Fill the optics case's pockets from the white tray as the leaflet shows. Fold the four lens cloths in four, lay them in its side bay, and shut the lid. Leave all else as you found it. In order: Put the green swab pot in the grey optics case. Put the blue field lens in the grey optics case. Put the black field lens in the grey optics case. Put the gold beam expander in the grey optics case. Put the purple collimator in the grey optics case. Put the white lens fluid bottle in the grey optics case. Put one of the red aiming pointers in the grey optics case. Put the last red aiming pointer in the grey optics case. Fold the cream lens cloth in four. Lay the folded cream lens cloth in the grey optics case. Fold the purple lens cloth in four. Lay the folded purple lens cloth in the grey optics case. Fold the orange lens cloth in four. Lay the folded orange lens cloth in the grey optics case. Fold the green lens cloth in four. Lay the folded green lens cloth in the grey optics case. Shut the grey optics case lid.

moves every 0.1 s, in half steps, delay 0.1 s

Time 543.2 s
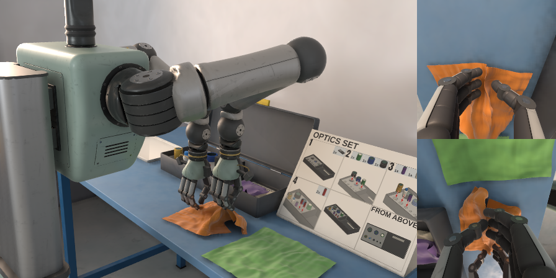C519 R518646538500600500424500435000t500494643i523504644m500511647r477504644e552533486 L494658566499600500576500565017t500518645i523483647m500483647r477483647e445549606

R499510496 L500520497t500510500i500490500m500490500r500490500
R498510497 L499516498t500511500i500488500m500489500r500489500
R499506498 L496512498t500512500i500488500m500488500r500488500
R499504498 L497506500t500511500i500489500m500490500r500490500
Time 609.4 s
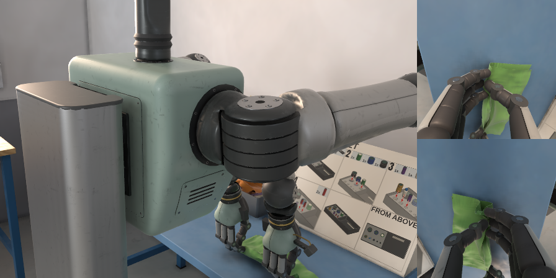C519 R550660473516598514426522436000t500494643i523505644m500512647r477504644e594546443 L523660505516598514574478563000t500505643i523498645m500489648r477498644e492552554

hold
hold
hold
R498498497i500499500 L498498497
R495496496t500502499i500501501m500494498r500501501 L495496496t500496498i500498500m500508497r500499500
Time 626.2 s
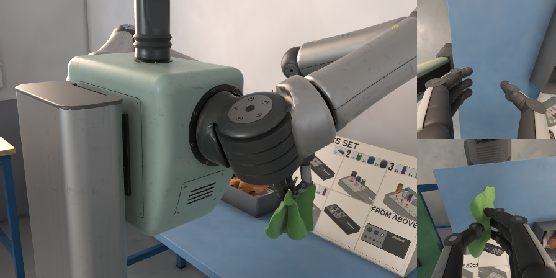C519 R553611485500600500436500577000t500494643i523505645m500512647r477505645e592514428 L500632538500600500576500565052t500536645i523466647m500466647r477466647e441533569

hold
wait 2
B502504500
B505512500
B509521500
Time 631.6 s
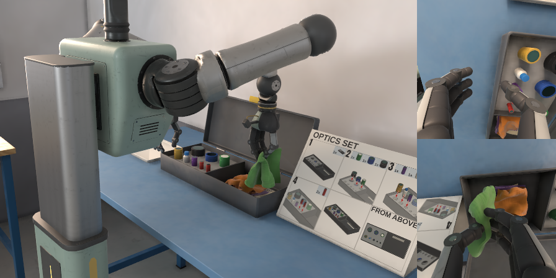C519 R549623583500600500436500577000t500494643i523505645m500512647r477505645e564522516 L464632632500600500575500566052t500536645i523466647m500466647r477466647e403533662

R490524510
R487524510
R484522512
R483520513e492508529
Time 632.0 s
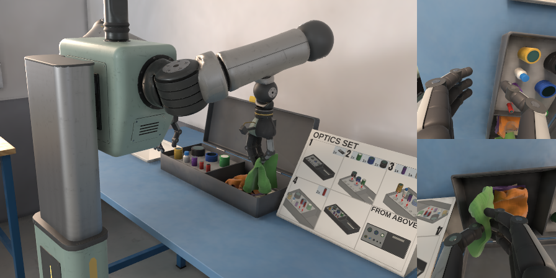C519 R546629586500600500436500577000t500494643i523505645m500512647r477505645e564526521 L464632632500600500575500567052t500536645i523466647m500466647r477466647e403533662

R484518515
R485518517499500498500
R483516518496500498500
R481516517496500498500
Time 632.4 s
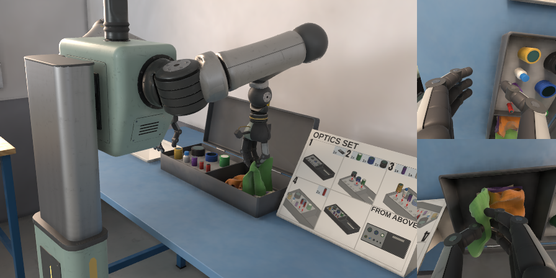C519 R543633590501600499436501577000t500494643i523505645m500512647r477505645e563528526 L464632632500600500575500567052t500536645i523466647m500466647r477466647e403533662

R481516517496500495500
R482516516496500495500
R482516516496500495500
R482518516494500495500
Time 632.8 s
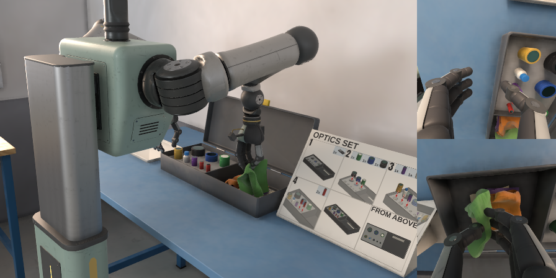C519 R539637594503600496436505576000t500494643i523505645m500512647r477505645e559530535 L464632632500600500575500567052t500536645i523466647m500466647r477466647e403533662

R484518515492500493500
R484518515492500493500
R483518518494498492500
R482520516494498492500
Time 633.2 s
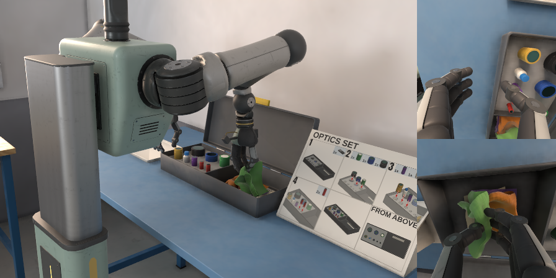C519 R536641598508599490436513576000t500494643i523504645m500512647r477505645e554533544 L464632632500600500575500566052t500536645i523466647m500466647r477466647e403533662

R484520515492500493500
R484520515492500493500
R484520515492500493500
R485520514492500493500
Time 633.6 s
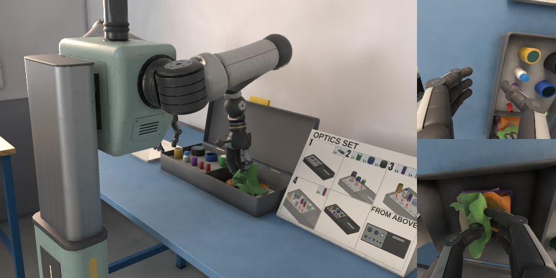C519 R533646602513598484437521575000t500494643i523504645m500512647r477505645e546536554 L464632632500600500575500566052t500536645i523466647m500466647r477466647e403533662

R489514511495500494500
R492508506498500497500
R496504501
hold
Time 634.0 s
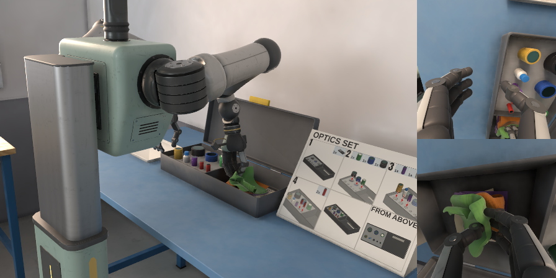C519 R530649605516597480438526574000t500494643i523504645m500512647r477505645e540540560 L464632632500600500575500567052t500536645i523466647m500466647r477466647e404533662

hold
hold
R500500497r500499500e492500506
R499502498t500503499i500501500m500494498r500501500e491500507
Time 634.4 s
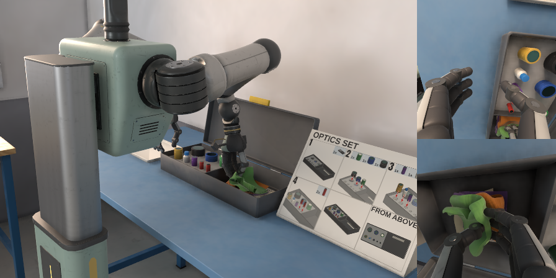C519 R531649605516597480438526574000t500494643i523504645m500512647r477505645e539540561 L464632632500600500575500566052t500536645i523466647m500466647r477466647e404533662

R497500500501500502500t500495501i500506501m500499499r500506501
R497498500504500502500t500493502i500506502m500499500r500506502
R496496501505500504500t500489502i500508502m500503500r500508502
R494496502506500505500t500493502i500504501m500502500r500503501
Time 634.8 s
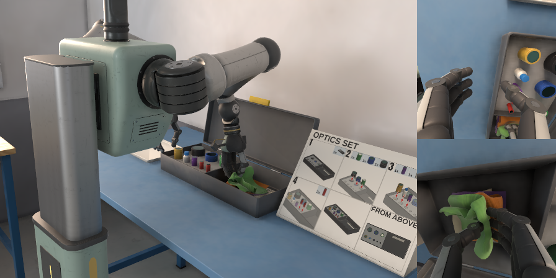C519 R530649606515597482437523574005t500489644i523510646m500511647r477511646e540539560 L464632632500600500575500567052t500536645i523466647m500466647r477466647e403533662

R494498505509500508500t500493501i500505500m500504500r500505500
R491500507510500510500t500498500i500502500m500502500r500502500
R487500510510500510500t500496500i500505500m500504500r500505500
R487498513512500509500t500499500i500502500m500502500r500502500
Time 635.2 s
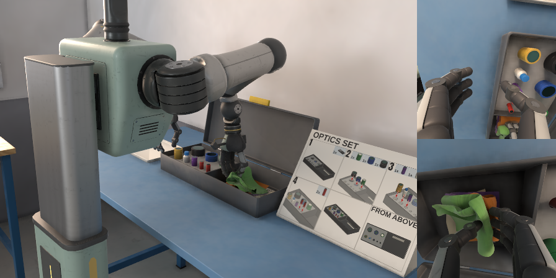C519 R528649607509599488436515575013t500484645i523514646m500514647r477514646e543540557 L464632632500600500575500566052t500536645i523466647m500466647r477466647e403533662

R487496513512500509500t500495500i500505500m500505500r500505500
R487494510509500508500t500494500i500506500m500506500r500506500
R494494505506500505500
hold
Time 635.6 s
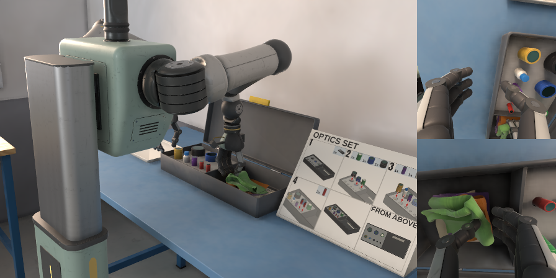C519 R525649611503600496435505576024t500478645i523521646m500521647r477521646e547540554 L464632632500600500575500566052t500536645i523466647m500466647r477466647e403533662

hold
hold
R499494498501500502500t500499500i500501500m500501500
R499490498502500503500t500498500r500501500
R500484497505500504500i500501500m500501500
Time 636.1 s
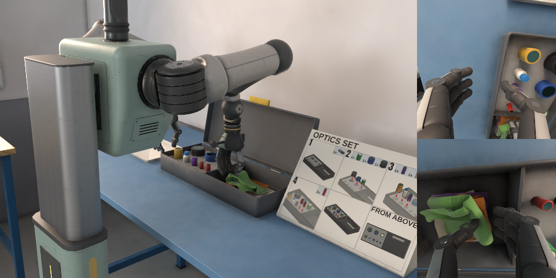C519 R525648611502600496435504576028t500476645i523522647m500522647r477522647e548540553 L464632632500600500575500567052t500536645i523466647m500466647r477466647e403533662

R500480497506500505500i500501500m500502500r500502500
R499474496t500498500i500502500r500502500
R501470492
R503468490t500495500i500505500m500504500r500504500
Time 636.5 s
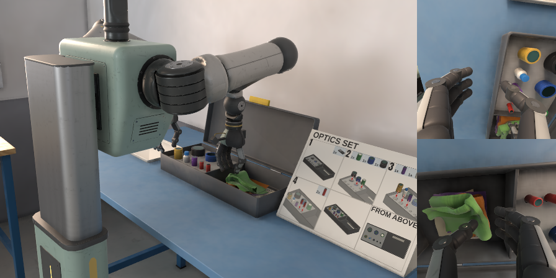C519 R525644611500600500435500576031t500475645i523523647m500524647r477524647e550538550 L464632632500600500575500567052t500536645i523466647m500466647r477466647e403533662

R503466490t500492500i500508500m500508500r500507500
R506464485t500491500i500509500m500510500r500510500e506474485
R510464480t500493500i500507500e510474480
R512464473e512476476
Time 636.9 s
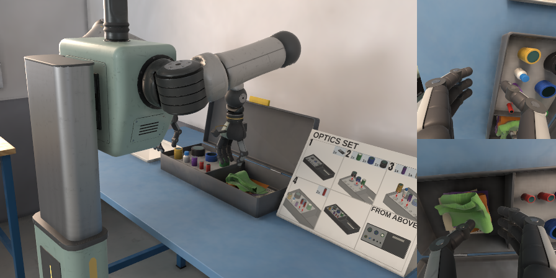C519 R526636608500600500435500576047t500467645i523532647m500532647r477532647e552532546 L464632632500600500575500567052t500536645i523466647m500466647r477466647e403533662

R512464470
R512464470
R514464472
R512464470
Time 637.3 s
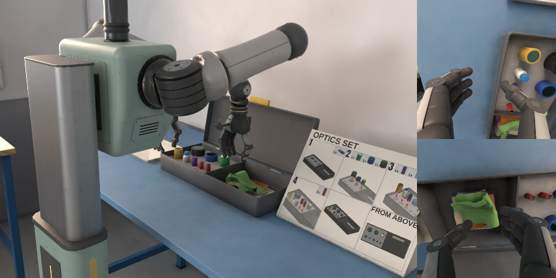C519 R529629603500600500435500576052t500465645i523534647m500534647r477534647e554528541 L464632632500600500575500566052t500536645i523466647m500466647r477466647e403533662

R512464470
R510472477
R508480484
R503490490
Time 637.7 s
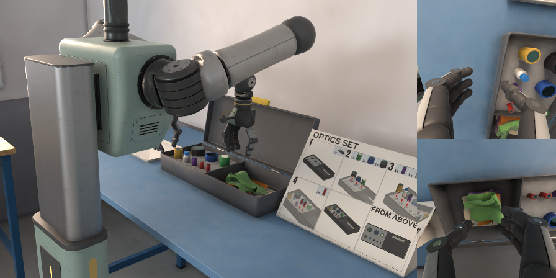C519 R531622598500600500435500576052t500465645i523534647m500534647r477535647e557523534 L464632632500600500575500566052t500536645i523466647m500466647r477466647e403533662

hold
hold
hold
hold
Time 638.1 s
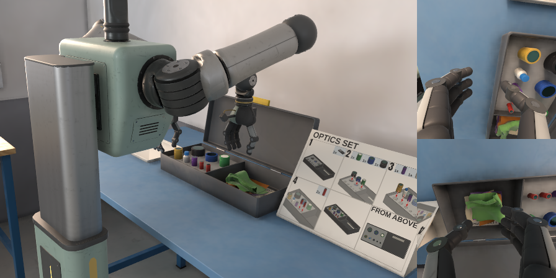C519 R532621597500600499435500576052t500465645i523534647m500534647r477535647e557523533 L464632632500600500575500567052t500536645i523466647m500466647r477466647e403533662

R501508502504502502500t500496500i500503500m500503500r500503500
R503518508506502505500t500493500i500507500m500507500r500506500
R506528511508500507500t500491500i500508500m500508500r500508500
R507536515512500509500
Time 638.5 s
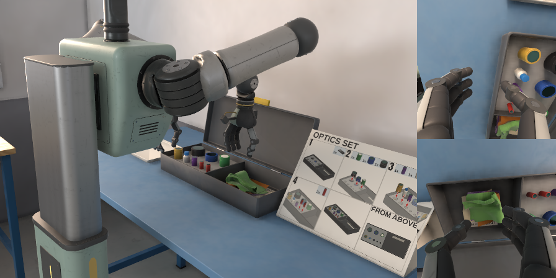C519 R532624599497600502436496577060t500461645i523538647m500538647r477538647e558525533 L464632632500600500575500566052t500536645i523466647m500466647r477466647e403533662

R507538515512500509500t500496500e514530492
R507538515512500509500i500502500e512530493
R507536515512500509500e514532489
R507536515512500509500
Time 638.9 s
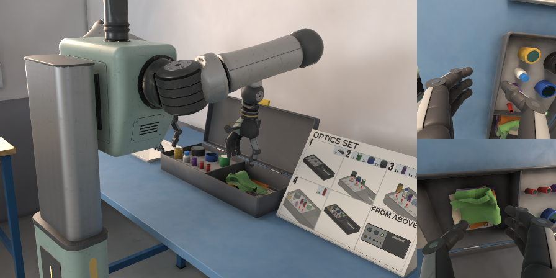C519 R534633603491599510436486576069t500456645i523542647m500542647r477543647e562531531 L464632632500600500575500567052t500536645i523466647m500466647r477466647e403533662

R505536514509500508500
R503534508508500507500
R501530502505500504500
R500526497
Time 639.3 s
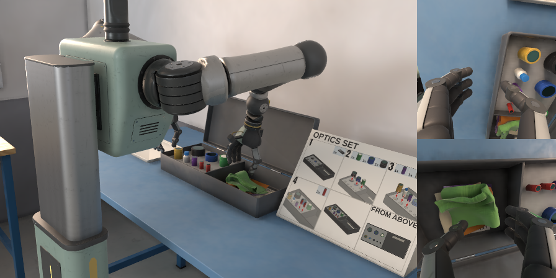C519 R535641606485597517437478574069t500456645i523543647m500542647r477543647e564540529 L464632632500600500575500566052t500536645i523466647m500466647r477466647e403533662

R498524494
R496522495
R495516494
R493512491
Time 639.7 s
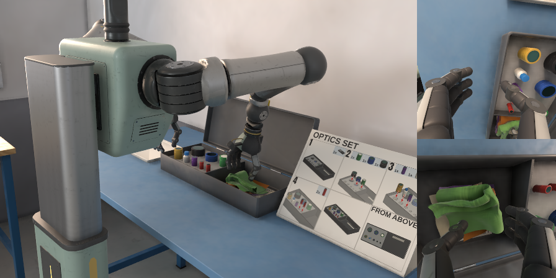C519 R534646605485597517437478574069t500456645i523543647m500542647r477543647e565543529 L464632632500600500575500566052t500536645i523466647m500466647r477466647e403533662

R490506487
R487502487
R487500487
R487498487
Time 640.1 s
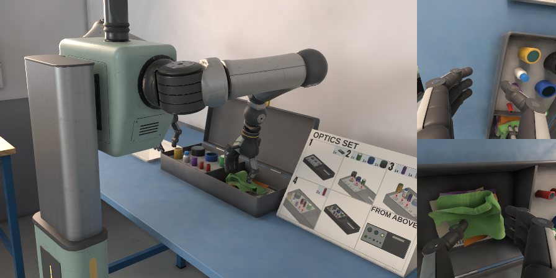C519 R532648603485597517437478574069t500456645i523543647m500542647r477543647e565544528 L464632632500600500575500566052t500536645i523466647m500466647r477466647e403533662

R489498489
R489498489
R487498487e498492501
R487498487e498492501
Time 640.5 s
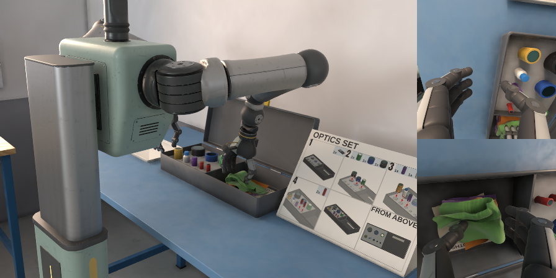C519 R530648601485597517437478574069t500456645i523543647m500542647r477543647e565544527 L464632632500600500575500567052t500536645i523466647m500466647r477466647e403533662

R486496488e500500500
R487498487
R487498487
R487496487
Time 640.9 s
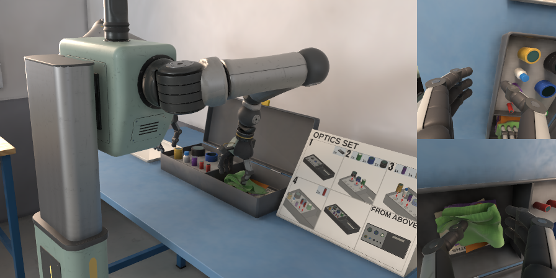C519 R527647599485597517437478574069t500456645i523543647m500543647r477543647e566543527 L464632632500600500575500566052t500536645i523466647m500466647r477466647e403533662

R490488490
R493480491
R494474492
R494472495
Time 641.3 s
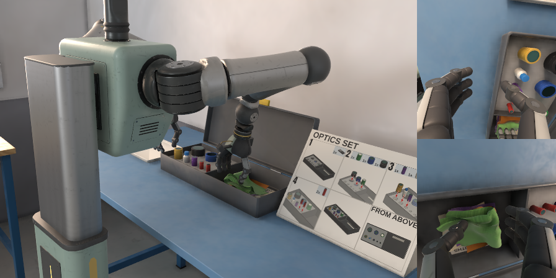C519 R525644597485597517437478574069t500456645i523543647m500543647r477543647e566541525 L464632632500600500575500566052t500536645i523466647m500466647r477466647e403533662

R496466498
R497460500
R498456501
R500456503e494470499
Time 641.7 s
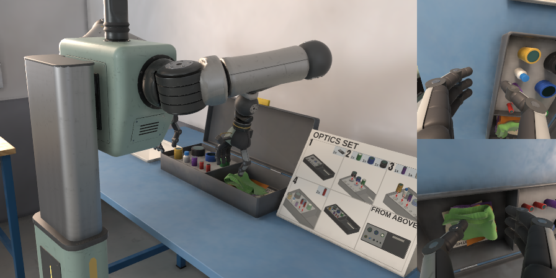C519 R525636597485597517437477574069t500456645i523543647m500542647r477543647e566537524 L464632632500600500575500566052t500536645i523466647m500466647r477466647e403533662

R500454503
R497454502
R498464501
R500476500
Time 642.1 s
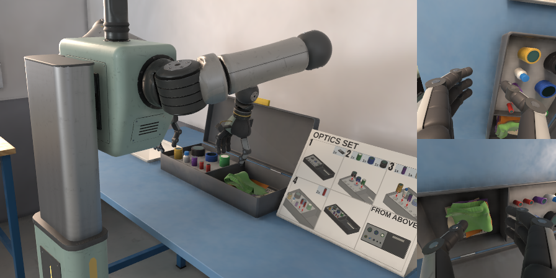C519 R524627598485597517437477574069t500456645i523543647m500543647r477543647e565531523 L464632632500600500575500567052t500536645i523466647m500466647r477466647e403533662

R500488500
hold
hold
hold
hold
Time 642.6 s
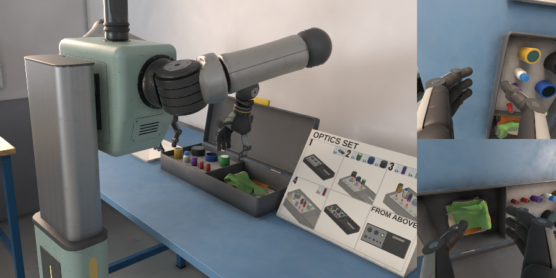C519 R524625599485597517437478575069t500456645i523543647m500543647r477543647e565530523 L464632632500600500575500567052t500536645i523466647m500466647r477466647e403533662

R499496483498500497500 L509482498t500498500i500502500m500502500r500502500
R502496466495500496500 L519462498502502499500i500501500m500501500r500501500
R502494450492500493500 L529442498503502498500t500494499i500503500m500503500r500503500e517452487
R504492439491500492500 L536432497503502498500t500497500r500503500e521438481
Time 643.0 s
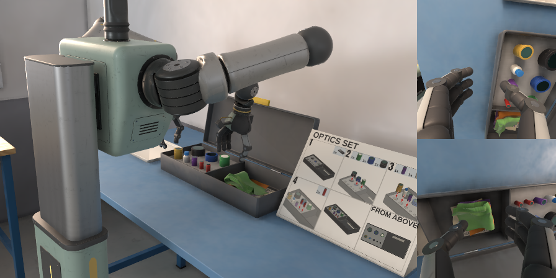C519 R525625592488598513437482575069t500456645i523543647m500543647r477543647e565529521 L468625632501600501575499566049t500534645i523467647m500467647r477467647e405528661

R504490436490500490500 L540426499t500496499i500503500e521446481
R505492435488500491500 L540426499500502497500t500499500e518446478
R504494436488500491500 L538430501502502496500t500501500i500501500m500501500e519440473
R504494439488500491500 L541430501503502498500t500501500e523448474
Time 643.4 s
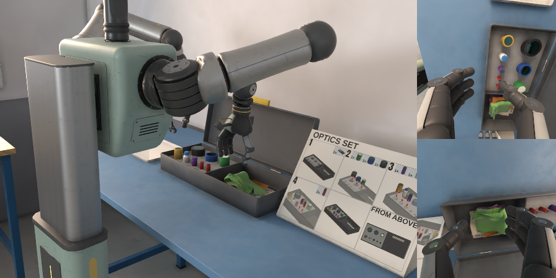C519 R526623579495600506436492576069t500456645i523543647m500543647r477543647e565525516 L476609633503600502576496565045t500531645i523470647m500469647r477469647e409514656

R505496441491500492500 L547438502503502498500e530464480
R508498441492500493500 L552446502e534468479
R507502444 L558454503502500496500e538460471
R508506445 L562460505504500495500e544462469
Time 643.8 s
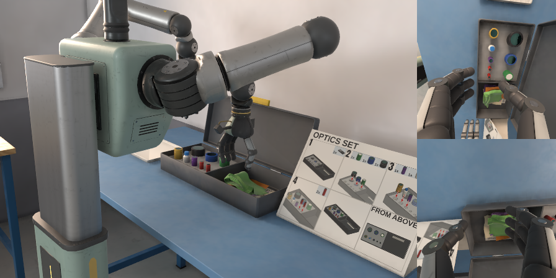C519 R527623566500600500436499576069t500456645i523543647m500543647r477543647e566523510 L488597634505600504576494564045t500532645i523470647m500469647r477469647e415506650

R509506450 L562464505505500496500e548474473
R509508450 L564464504e549482475
R509508453 L562466505502500496500
R508508451 L563464507504500495500
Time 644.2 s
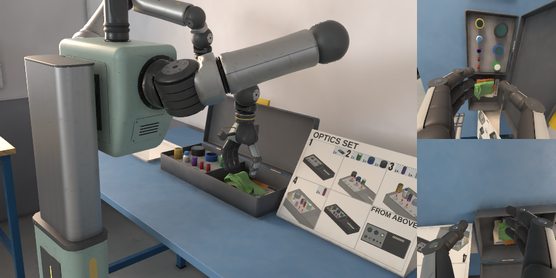C519 R530625555499600501436499576069t500456645i523543647m500543647r477543647e569526500 L503589635507600506576491564045t500532645i523470647m500469647r477469647e425501644

R508508451e505506454 L560464506505500496500
R509508450 L562464508505500496500
R509508450 L560466506504500495500
R507508454 L559470508
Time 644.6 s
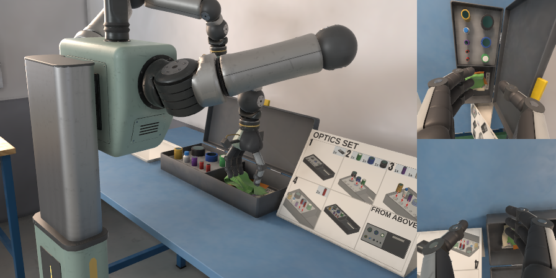C519 R532627544499600501435499576069t500456645i523543647m500543647r477543647e569528488 L517582637510599509576487564045t500532645i523470647m500469647r477469647e436498638

R502506466500498500500e510562457 L556474510502500496500
R503504478499500498500e517598464 L551484514
R505502486e511572479 L548492516503500498500
R502500496 L543500517
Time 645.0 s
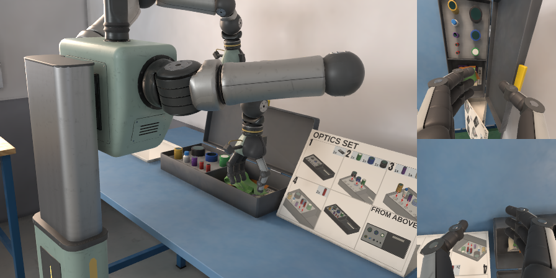C519 R534629538500600500436500576069t500456645i523543647m500543647r477543647e571542480 L529578639511599510576485563045t500532645i523470647m500469647r477469647e446498632

R497498500 L539502518
L537502519500500497500
L537502519502500496500
L539504518
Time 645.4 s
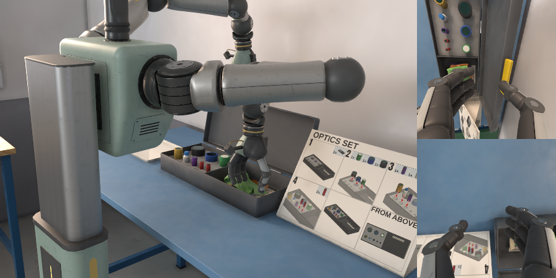C519 R534629538500600500436500576069t500456645i523543647m500543647r477543647e571542480 L539578644513599511576483563045t500532645i523470647m500469647r477469647e454502628

L541504517
L542502518502500499500
L539504518
L538502516503500498500
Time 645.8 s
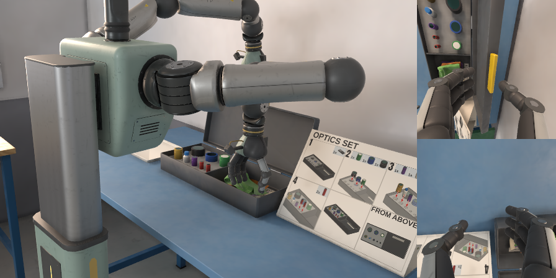C519 R534629538500600500436500576069t500456645i523543647m500543647r477543647e571542480 L549579647513599511576483563045t500532645i523470647m500469647r477469647e465507621

L528502514
L517500509
L505500504
L498498501
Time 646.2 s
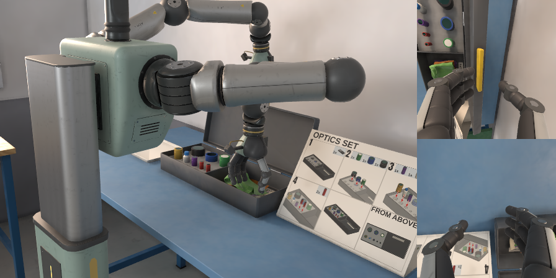C519 R534629538500600500436500576069t500456645i523543647m500543647r477543647e571542480 L554580649514598512576482563045t500532645i523470647m500469647r477469647e471511616

hold
hold
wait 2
R496498501 L493500501
R494496502 L490500500
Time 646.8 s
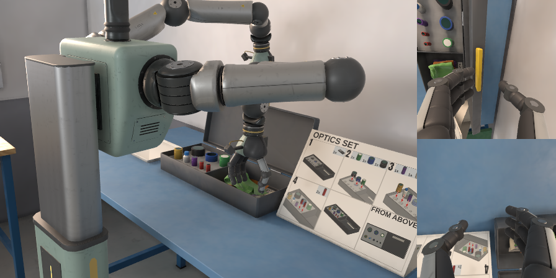C519 R534629538500600500436500576069t500456645i523543647m500543647r477543647e571542480 L554580650514598513576481563045t500532645i523470647m500469647r477469647e471511616

L490498500
R497498502
hold
hold
